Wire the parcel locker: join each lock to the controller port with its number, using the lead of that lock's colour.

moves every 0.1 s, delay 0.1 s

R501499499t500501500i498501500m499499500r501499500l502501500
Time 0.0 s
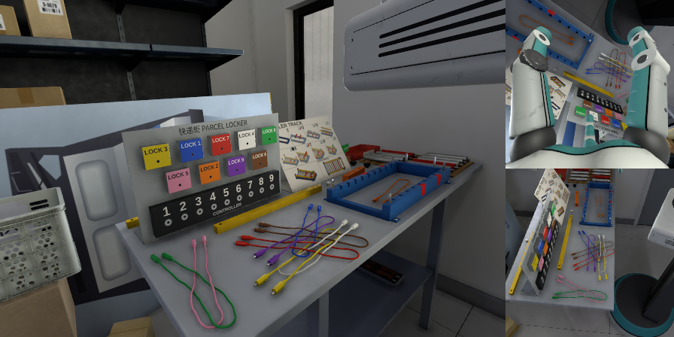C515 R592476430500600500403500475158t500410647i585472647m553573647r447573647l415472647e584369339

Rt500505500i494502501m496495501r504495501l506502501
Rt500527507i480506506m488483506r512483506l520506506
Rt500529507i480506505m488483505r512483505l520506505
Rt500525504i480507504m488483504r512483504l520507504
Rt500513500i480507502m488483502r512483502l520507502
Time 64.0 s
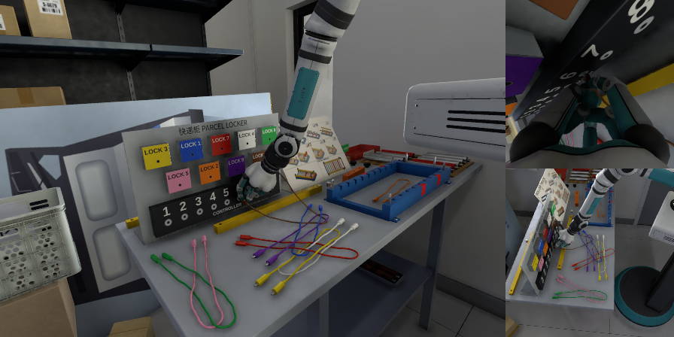C515 R485582450446576536536560428023t500516625i508498646m486481578r511486600l494498645e552445389

Ri496500498l502501499
Ri499501499l501500500
Ri500502500
hold
Rt500511482i508498501l492496501
Rt500511480i508498501
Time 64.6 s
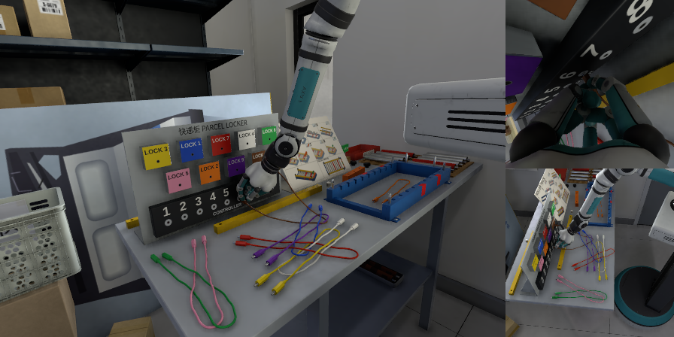C515 R485582449446576536536560428023t500516625i507497646m486481578r511486600l493499646e552445389

Rl492497501
Rt500511483
hold
hold
Rt500511481
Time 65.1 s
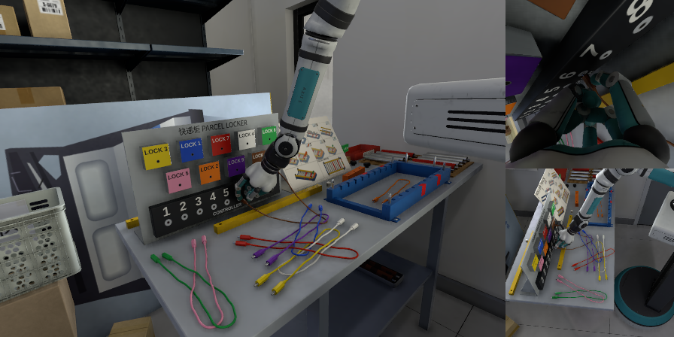C515 R485582449446576536536559428023t500516625i515495647m486480578r511485600l485495647e552445389

R501499499
Rt500512479
hold
Rt500512482
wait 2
R504501494
R507503489
R505502492t500512479
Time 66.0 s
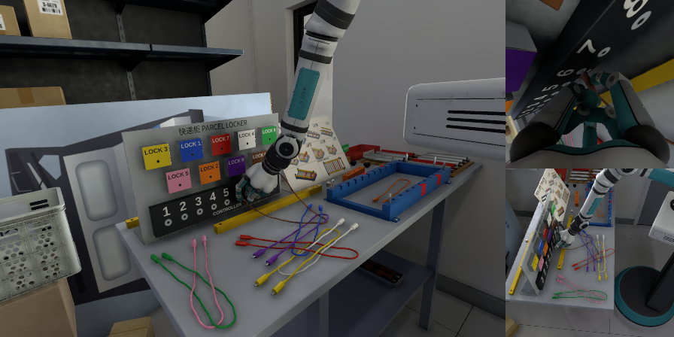C515 R487583447446576536536559428023t500516624i515495647m486480577r511485599l485495647e552445389

hold
Rt500512483
R502499499t500512483
hold
R503501497
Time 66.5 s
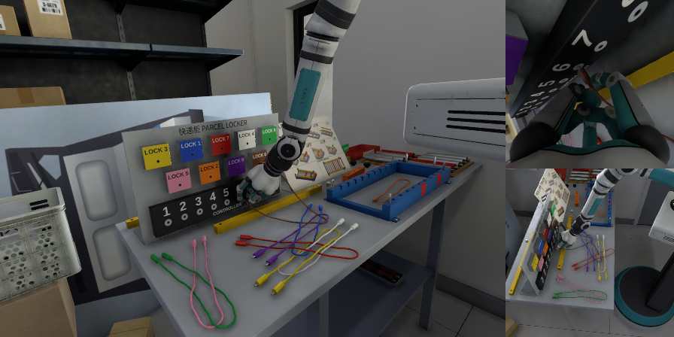C515 R487583447446576536536559428023t500516624i515495647m486480577r511485600l485495647e552445389

R505503496t500512480
R504502497
R502500499
R501499499t500512483
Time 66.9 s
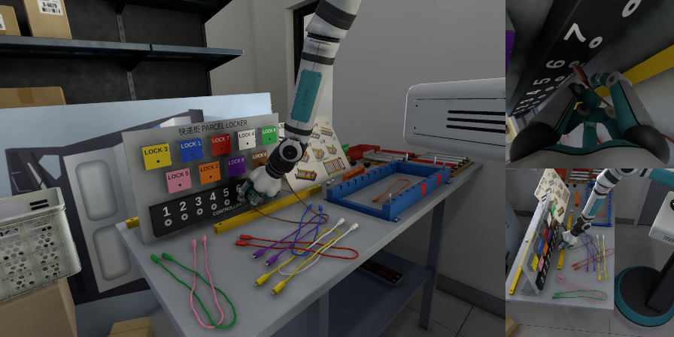C515 R488584446446576536536559428023t500516623i515495647m486480577r511485600l485495647e552445389

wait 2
Rt500512481
Ri491503498l508503499
Rt500512479
Rl509503499
Rt500512483
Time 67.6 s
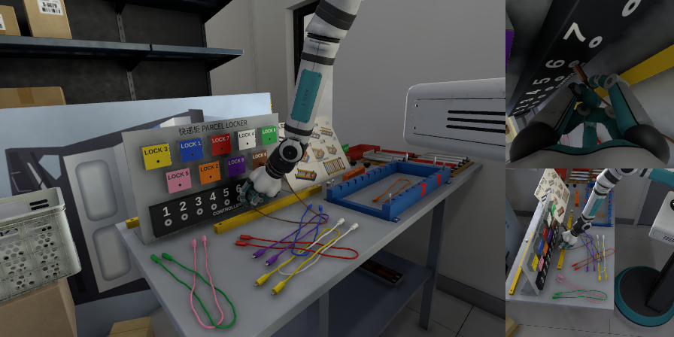C515 R488584446446576536536559428024t500516623i508497646m486480577r511485599l490497646e552445389

Rt500512483i497501499l508502497
Ri495501498l510502495
Ri493501497l512502494
Rt500512481i490501496l513502492
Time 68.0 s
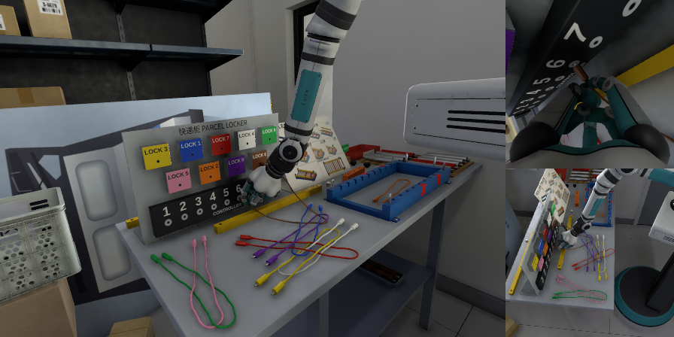C515 R488584446446576536536560428023t500516625i508498647m486480577r511485600l493498647e552445389

Rt500512480i489500494
Rt500512480i487500492l510501493
hold
hold
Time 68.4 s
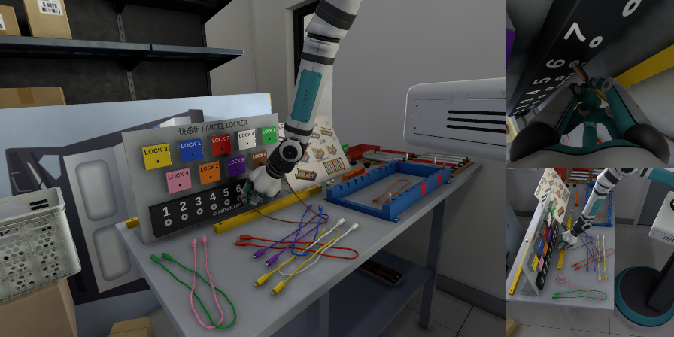C515 R488584446446576536536559428024t500516623i506498646m486480577r511485600l493498646e552445389

R499497501
R497495503
R496494504
R495494505t500512479i500498501l502497500
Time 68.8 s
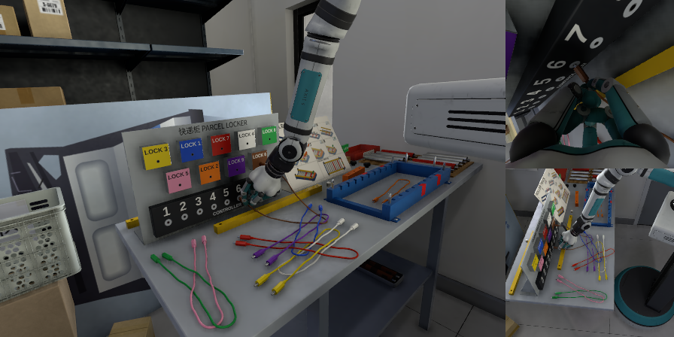C515 R488584446446576536536559428023t500516624i505500645m486480577r511485599l493500646e552445389

R495496505
R495495507t500512482i502497501l500496501
R495495507i501492502l501492501
Ri502485503l501498499
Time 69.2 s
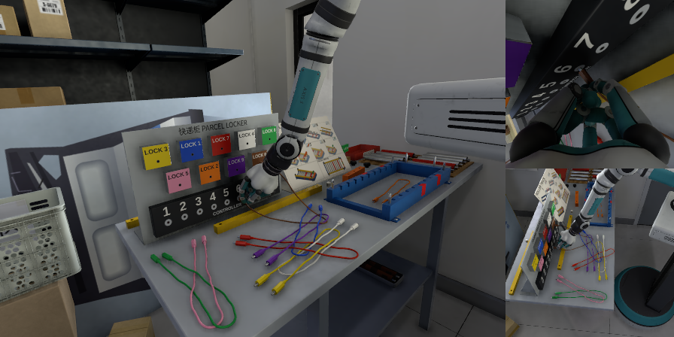C515 R486583448446577535537559428024t500516623i506506644m486480577r511485599l493499646e552445389

R498497503i506484505l501500499
Ri509483507l501503499
R501499499500500500500t500512479i511482508l501504499
Rl500502500
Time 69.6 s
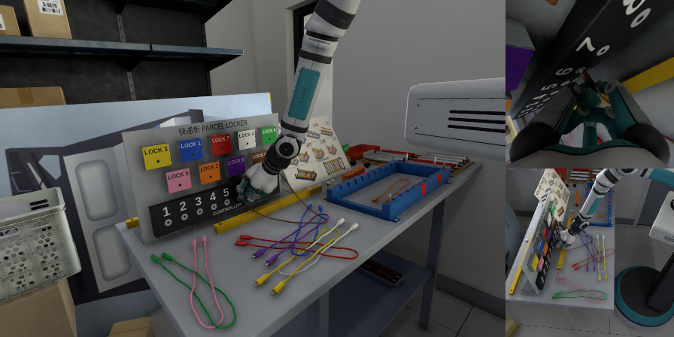C515 R486583448446577535537559428023t500516624i506507643m486480577r511485599l494497645e552445389

Rt500512483i510482507
Rt500512483i506483505l500499500
Ri497486501
Ri492504496l500498500
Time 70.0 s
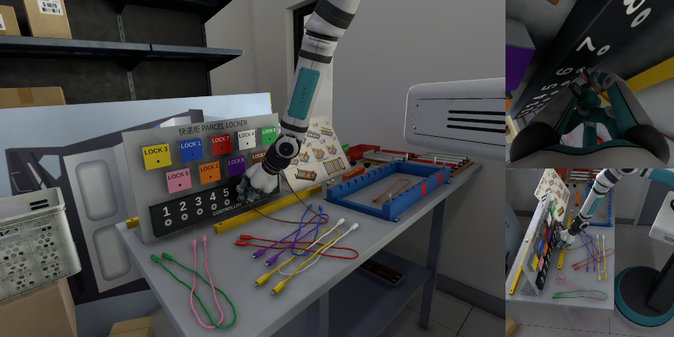C515 R486583448447577535537559428023t500516624i516488651m486480577r511485600l494499645e552445389

R500498502t500512480i491510495
R497497505501500501500i494511496l500498501
R496497506i494512495l500498501
R497497506t500512483i492513493
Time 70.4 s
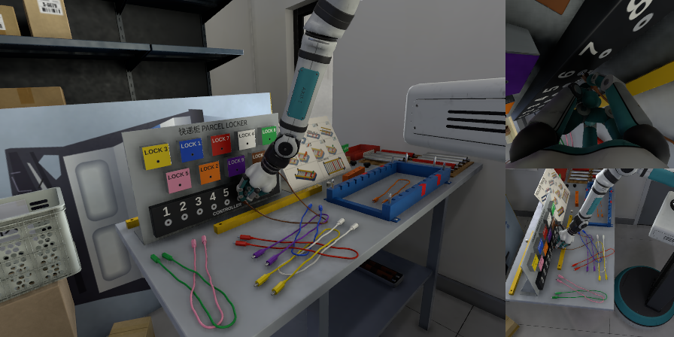C515 R485582449446576536536559428024t500516623i509494647m486480577r511485599l494498645e552445389

R497497506i490512492l501500500
R497498504i489506492l502501498
R498499502i488499494l504502497
Rt500512481i488491496l505502496
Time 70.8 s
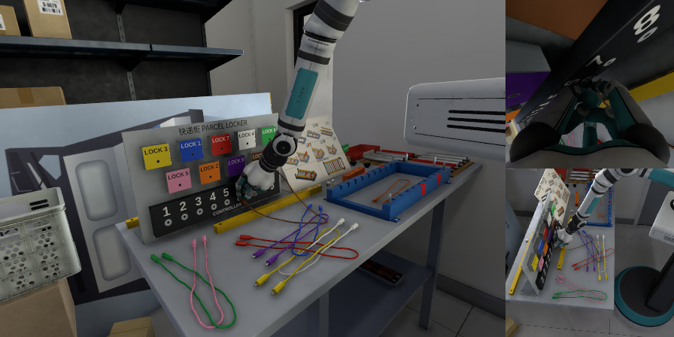C515 R484581452446576536536559428023t500516624i506507644m486480577r511485600l492498647e552446389

hold
Rt500512480i507489506l502501500
Rt500511483i509490506l502502499
Ri510491506
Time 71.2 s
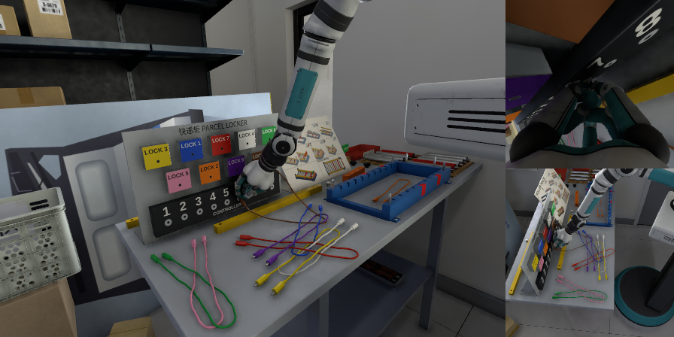C515 R483581452446576536536559428024t500516623i500502642m486480577r511485600l491495647e552446389

Ri504497502l503502498
Rt500512482i500501500l503503498
Rt500512480i498504498l505504497
Rt500512479i496506496l506504496
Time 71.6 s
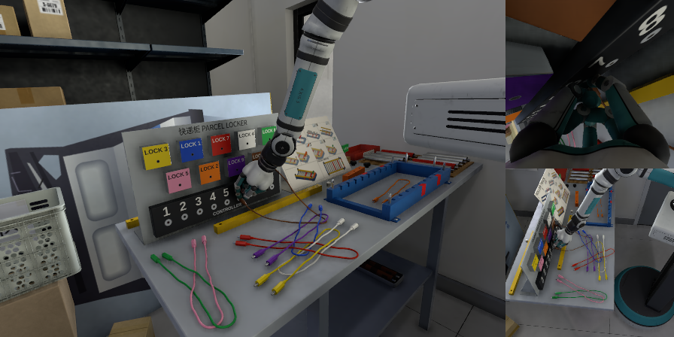C515 R483581452446576536536559428023t500516624i508496647m486480577r511485600l493497646e551446389

Ri497504497l506504496
Rt500512483i498500499l507504496
Rt500512483l508503495
Rl509502495
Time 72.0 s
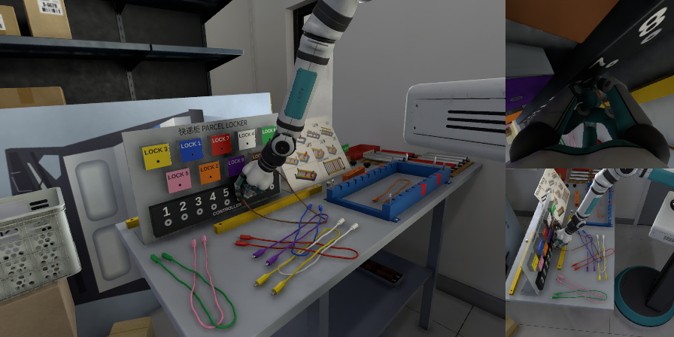C515 R483581452446576536536560428024t500516623i507500645m486480577r511485599l493499646e552446389

hold
Rt500512481l509502495
Rt500510484i508496501l492497501
Rt500512480
Rt500512483l492498501
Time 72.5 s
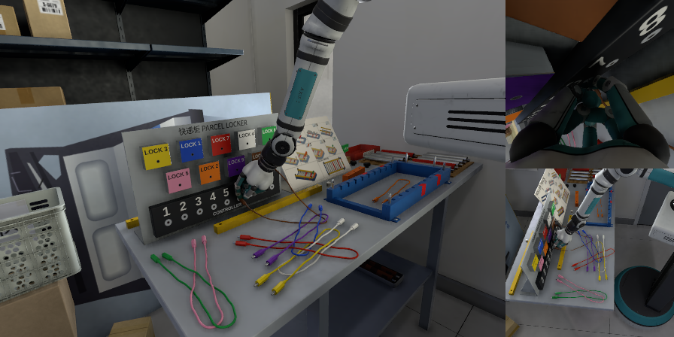C515 R483581452446576536536559428023t500516623i510497646m486480577r511485600l492497645e552446389

Rl492498501
Rt500512482l496499500
Rl498499500
Rl501500500
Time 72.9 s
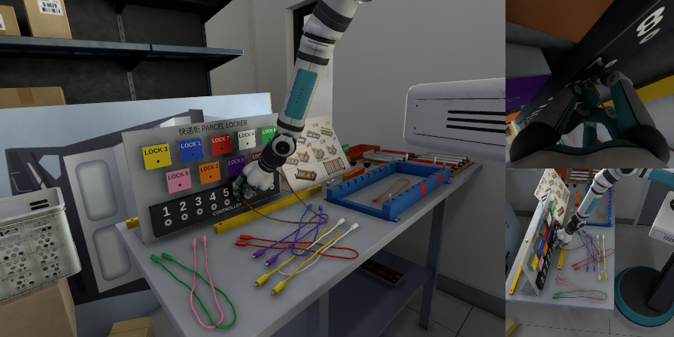C515 R483581452446576536536559428023t500516624i515495647m486480577r512485600l484495646e552446389

Rt500512479l501500500
Rt500512480
Rt500512483
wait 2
R504501494
R508503489t500512481
R509503487t500512479
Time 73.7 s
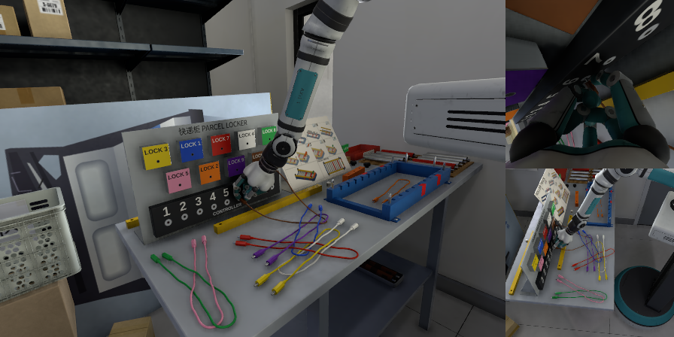C515 R484582450446576536536559428023t500516625i515495647m486480577r512485600l485495646e552446389

R509503488
R505501492t500511483
R502499497
hold
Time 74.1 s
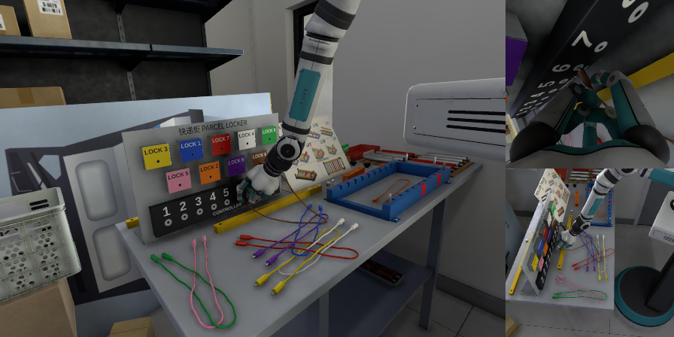C515 R487583447446576536536560428023t500516623i515495647m486480577r511485600l485495646e552445389

Rt500512482
R502499499t500512480
R504501495t500512479
R506503492
R504502494t500512483
Rt500512483
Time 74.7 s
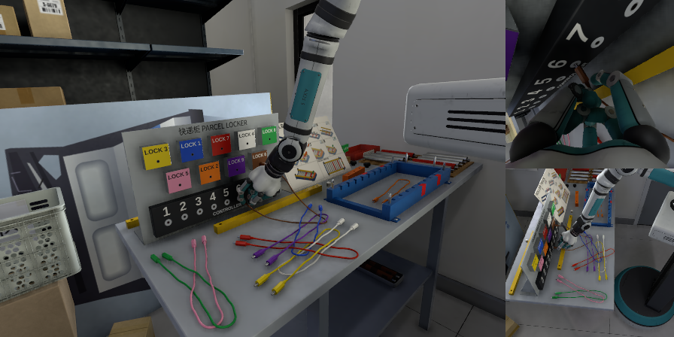C515 R488584445446576536536559428024t500516622i515495647m486480577r511485599l485495646e551445389

hold
hold
Rt500512480i492503499l508503499
hold
Ri492503499l508503499
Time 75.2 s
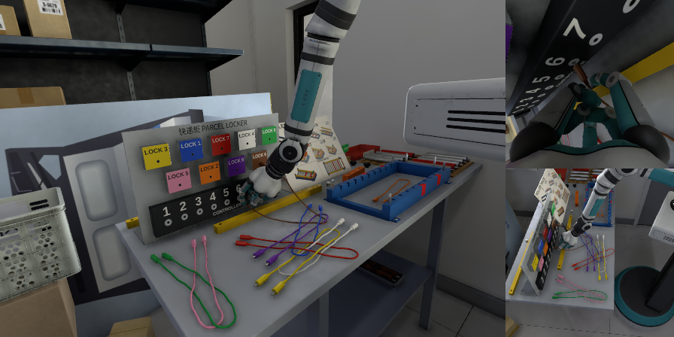C515 R488585445446576536536559428023t500516623i512496647m486480577r511485599l488496646e551445389

Rt500512483l505501499
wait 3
Rt500512481
Rt500512479
hold
Rt500511483
hold
Ri508497501l492497501
Rt500512482
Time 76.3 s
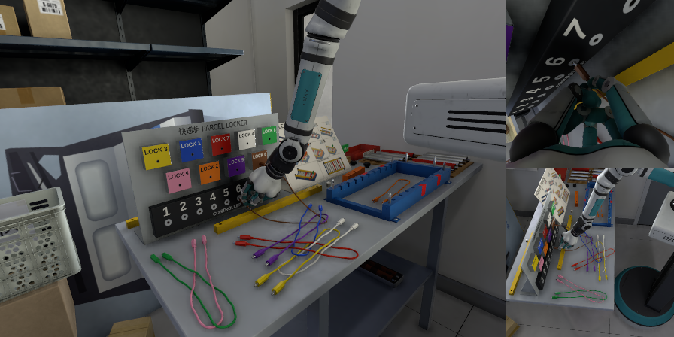C515 R488585445446576536536559428023t500516624i507498646m486480577r512485600l493498646e551445389

Rt500512481
Rt500512479
hold
Rt500512483l499500500
Rt500512483
hold
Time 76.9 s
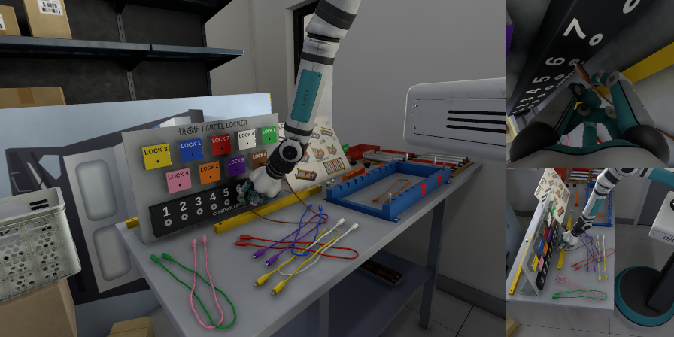C515 R488585445446576536536559428024t500516623i515495646m486480577r512485599l485495647e551445389

hold
Rt500512481
Rt500512479i500500499
hold
Rt500511483
R502500500
R503502501t500512482
R503504502
R502503501
Rt500512479
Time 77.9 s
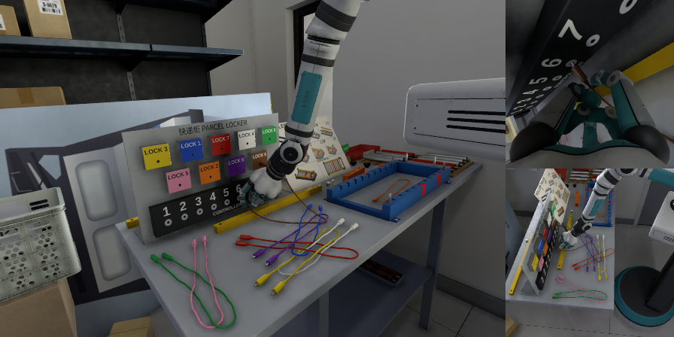C515 R489586446446576536536559428023t500516624i515495646m486480577r512485599l485495647e552446389

Rt500512480
Rt500512483
hold
R502498500
R503497500
R502497499t500512481
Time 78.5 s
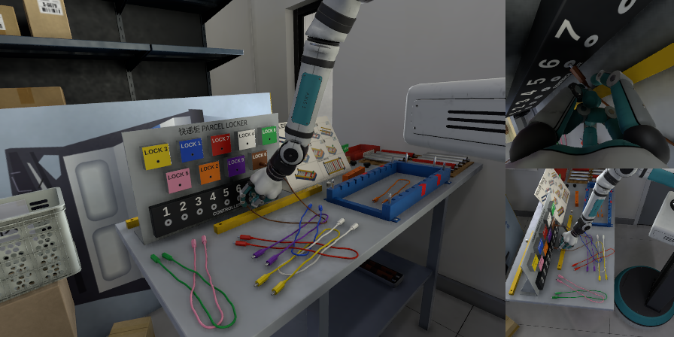C515 R489586446446576536536559428023t500516624i515495646m486480577r512485600l485495647e552446389

Rt500512479
Rt500512480
Rt500511483
Ri492502499l508503499
hold
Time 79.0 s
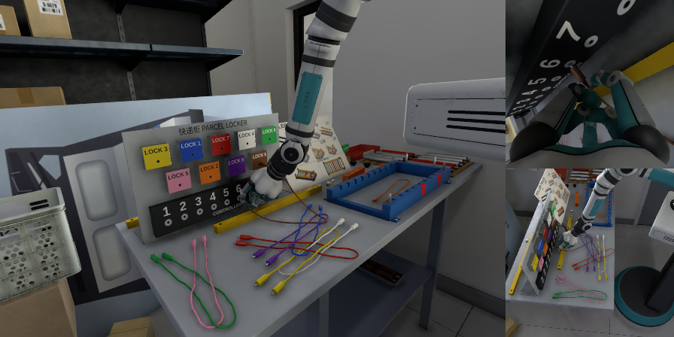C515 R489586446446576536536559428024t500516623i515495646m486480577r512485600l485495647e552446389

Rt500512482i492503499l508503499
Rt500512480l505501499
Rt500512479
hold
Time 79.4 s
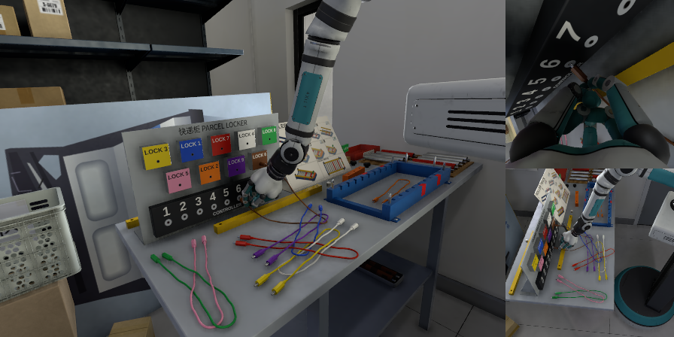C515 R489586446446576536536559428023t500516623i507498646m486480577r512485599l493498646e552446389

Rt500512483
Rt500512483
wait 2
Rt500512481i508497501l492497501
Rt500512480
Rt500512480
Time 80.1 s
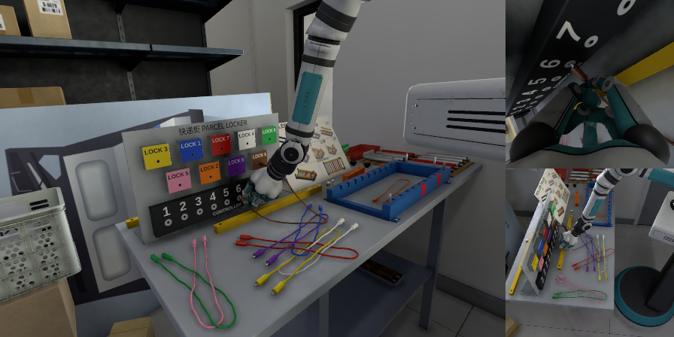C515 R489586446446576536536559428023t500516624i508498646m486480577r512485599l492498646e552446389

Rt500511483
hold
hold
Rt500512482
Rt500512481
Rt500512479
Rt500512480
Rt500512483
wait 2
R502501500
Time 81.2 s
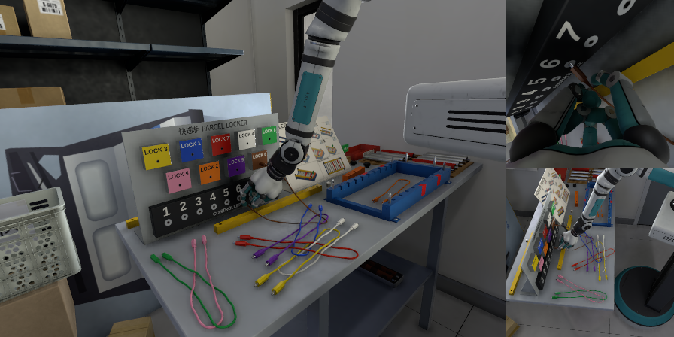C515 R489586446446576536536559428023t500516624i515495647m486480577r512485600l485495647e552446389

R502502501t500512481
R502501501t500512480
Rt500512480
Rt500511483
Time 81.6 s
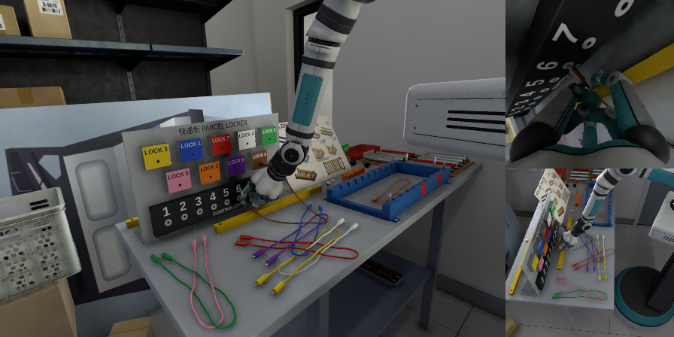C515 R489587446446576536536559428024t500516623i515495647m486480577r512485600l485495647e552447390

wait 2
R502498499t500512482
R503497499t500512481
Rt500512480
Rt500512480
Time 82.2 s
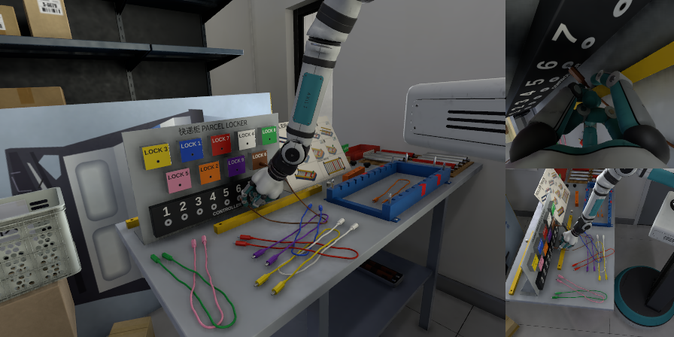C515 R490586446446576536536559428024t500516623i515495647m486480577r512485599l485495647e552446390

Rt500511483
hold
Ri491503499l509503498
Rt500512482
Rt500512480
Rt500512479
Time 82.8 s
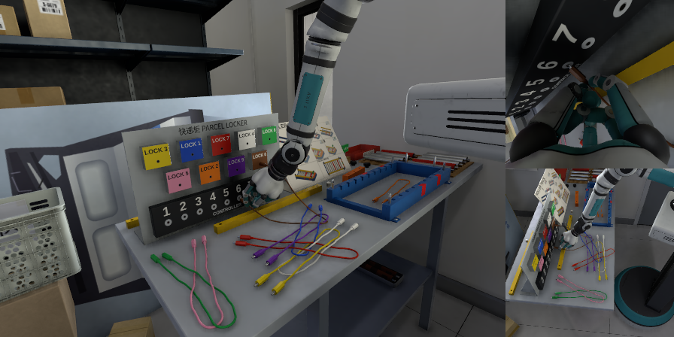C515 R490586446446576536536559428023t500516624i509497647m486480577r512485599l491497646e552446390

Rt500512480i498500499
Rt500512483l504501499
Rt500512483l506501498
Rl507501497
Rl507501497
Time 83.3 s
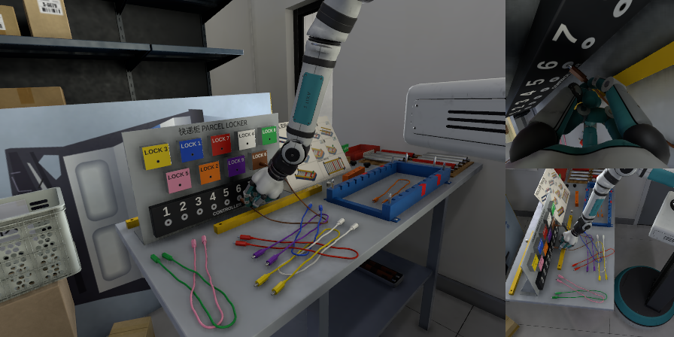C515 R490586446446576536536559428023t500516624i507498646m486480577r512485599l493498646e552446390

R501499500t500512481i497501498l506500497
Rt500512480i497501499l505500497
Rt500512480l502499498
Rt500511483l500499500
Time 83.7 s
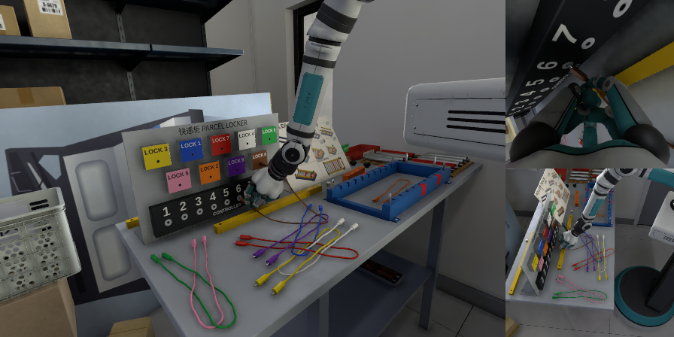C515 R490586446446576536536559428024t500516623i509498647m486480577r512485599l496499645e552446390

Ri497500498l499499500
R498496499
R495492500t500512482
R492490500t500512481
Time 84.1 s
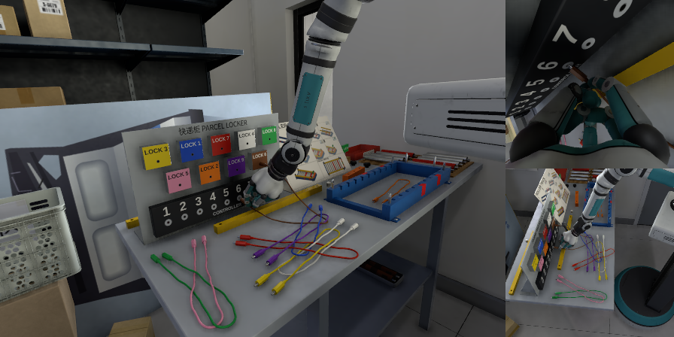C515 R489586446446576536536559428023t500516624i508498646m486480577r512485599l494498646e552446390

R492490501t500512479
R493492503t500512480l501497500
R495495506t500511483i497496500l501495501
R495497508i495491500l501490501
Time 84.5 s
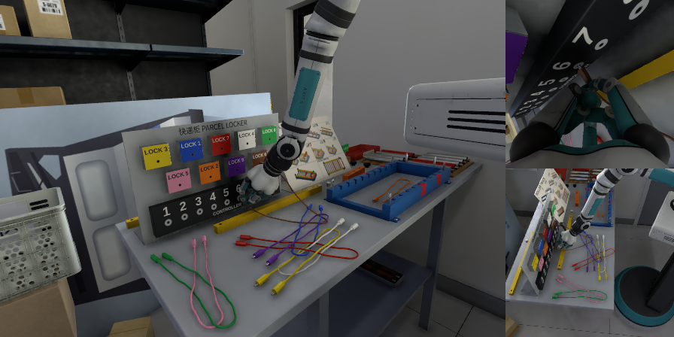C515 R486583446446577535537559428024t500516623i508502645m486480577r512485599l494502645e551445388

R494496509i494488500l501486502
R493494510t500512482i495487500
R492493512t500512481i496487500l500486503
R491492514t500512479i498486500l500485503
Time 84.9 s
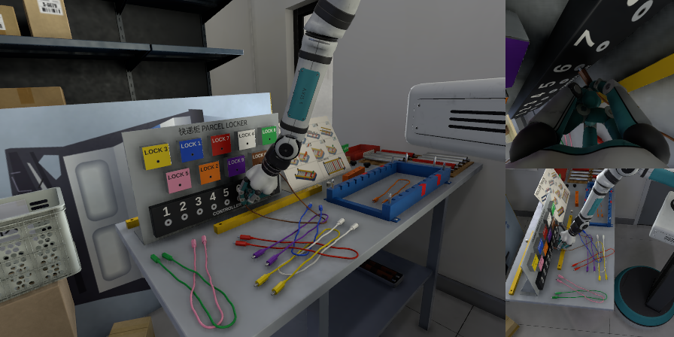C515 R486583447447577535537558428023t500516624i506504645m486480577r512485599l493504645e551445388

R491491515
R490491516503501503500
R490491517505501504500
R490491517
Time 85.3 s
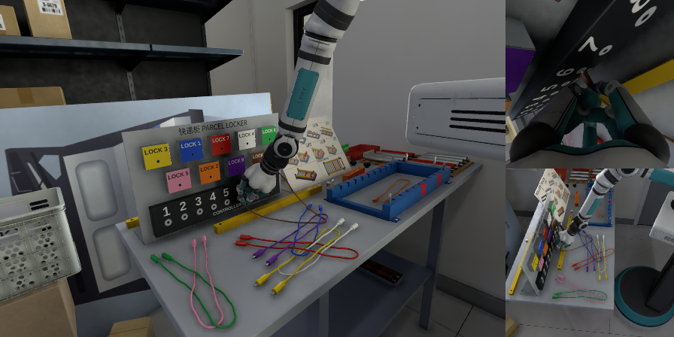C515 R485583448447578535537558427024t500516623i506509642m486480577r512485599l493509644e551446389

Rt500512482i500487504l502486502
Rt500512480i503485506l499486503
Ri505485507l497485504
Ri509484509l493484506
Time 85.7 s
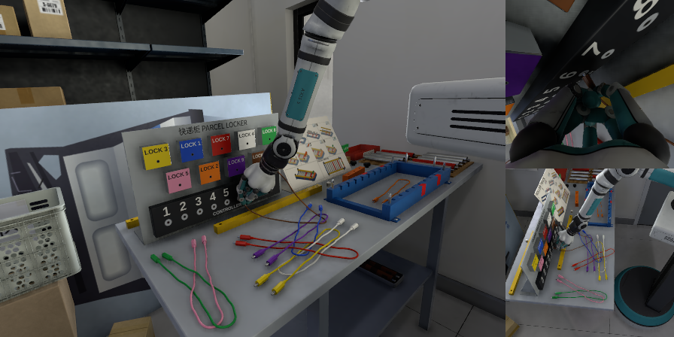C515 R484582449447577536537559428023t500516624i506514641m486480577r512485599l492514642e551446389

R494494510502501502500t500512482i513482510l491483507
R496495507501500502500i514482511l489483509
R499497502500500501500i514482510l495484505
R505502493i499486501l507493499
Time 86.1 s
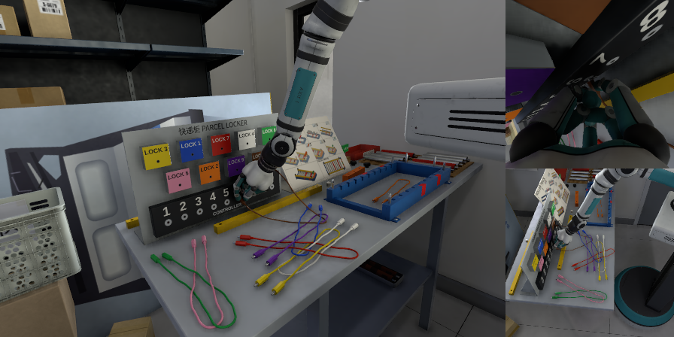C515 R482581452446576536536560429024t500516623i515502649m486480577r512485599l485501648e551446389

R505499492i490495497l511499497
R504499495t500512479i488500495l509504496
Ri491506496l505504497
Rt500512483i491507495
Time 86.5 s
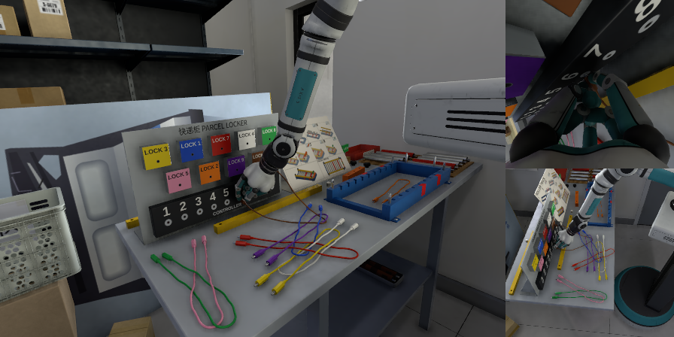C515 R484582450446576536536560428024t500516623i511493649m486480577r512485599l491496647e551446389

R502499498i488510492l504503497
R503500495i487511490l506504496
R503500495i487510490l507504496
Rt500512481i491505493l504501498
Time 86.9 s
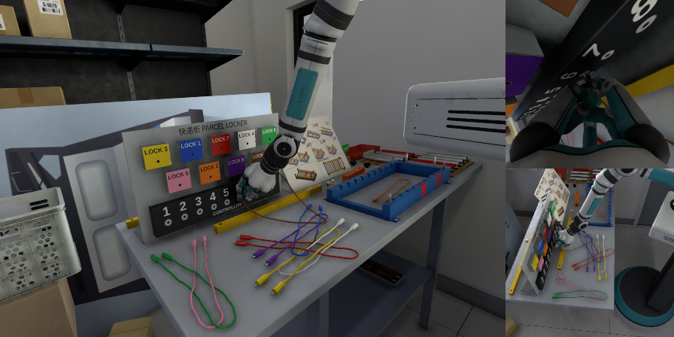C515 R485582449446576536536560428023t500516624i506501645m486480577r512485599l493499645e551445389

Rt500512480i498497500l502498500
Rt500512480i501494502
Rt500511483i503492503l502499499
R500499499i504488504
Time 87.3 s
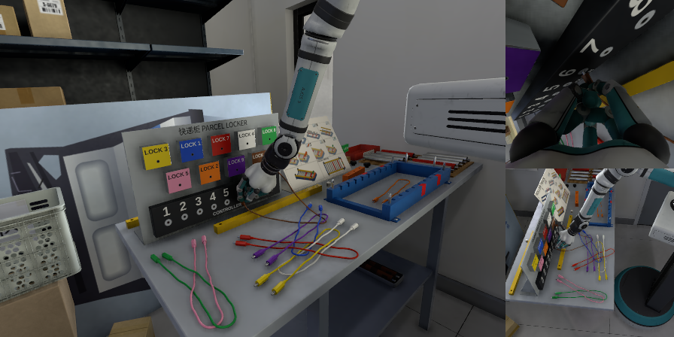C515 R485582448446576536536560428024t500516623i504504643m486480577r512485599l492498647e551445388

Ri502493503
Rt500512482i500498501
Rt500505493i506500500r501498495l493498501
Rt500512479i509501501r501498494l492498501
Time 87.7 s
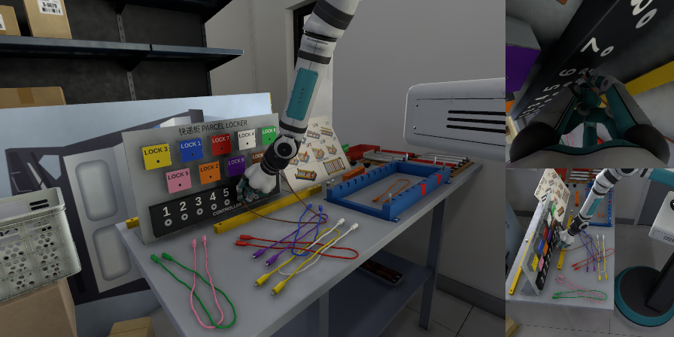C515 R485582448446576536536560428023t500516625i508495647m486480577r512485599l493498646e551445388

Rt500512480i510501501l492497501
Rt500512482i507499500
Ri502499499l498499500
Ri499499499l499500500
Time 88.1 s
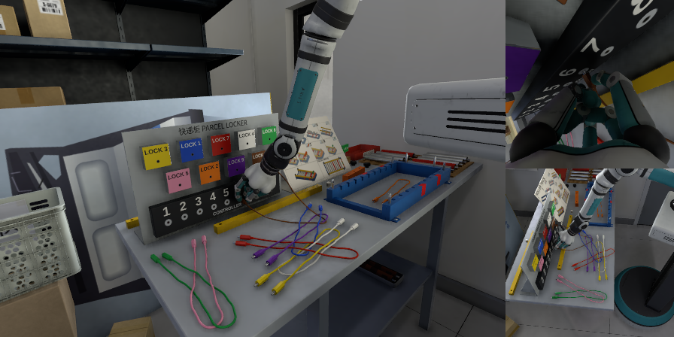C515 R485582448446576536536560428024t500516623i517496647m486480577r512485600l486495647e551445388

hold
Rt500512481
Rt500512479
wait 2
R504501496t500512482
R507503492
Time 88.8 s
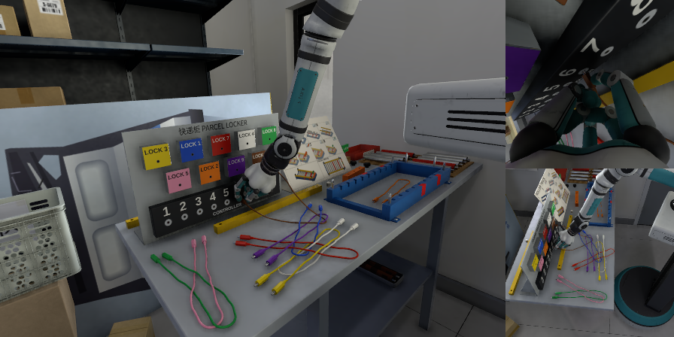C515 R485583448446576536536560428024t500516623i516495646m486480577r512485599l485495647e551445388

R507504491
R506504492
R505503494
Rt500512479
